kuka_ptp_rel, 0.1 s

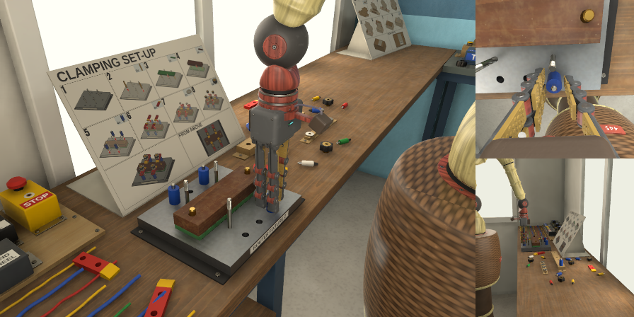R joints -25 -4 45 118 2 21 17, 350 152 58, 0 1 -100, 11 -99 -1, 27. Torso joints 263. Base. Camera 7 630 460, 59 -65 -49, -75 -67 -1

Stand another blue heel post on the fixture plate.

GRIP(32.2)
